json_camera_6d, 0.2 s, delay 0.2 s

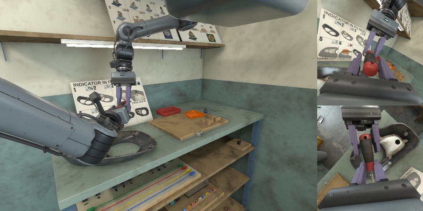R -144 -15 673, 0 100 -8, -100 0 3, 26. L -144 8 629, 3 -31 95, 96 -26 -11, 48. Base. Camera 1217, -2 -96 -26
{"right": {"position": [-0.144, -0.015, 0.673], "rotation": [-0.025, -0.084, -0.996, -1.000, 0.005, 0.025], "gripper": 0.026}, "left": {"position": [-0.144, 0.008, 0.629], "rotation": [-0.281, -0.914, -0.294, 0.959, -0.258, -0.115], "gripper": 0.048}, "base": [0.000, 0.000, 0.000]}

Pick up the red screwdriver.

{"right": {"position": [-0.144, -0.014, 0.673], "rotation": [-0.025, -0.084, -0.996, -1.000, 0.005, 0.025], "gripper": 0.050}, "left": {"position": [-0.144, 0.008, 0.629], "rotation": [-0.281, -0.913, -0.294, 0.959, -0.258, -0.115], "gripper": 0.000}, "base": [0.000, 0.000, 0.000]}
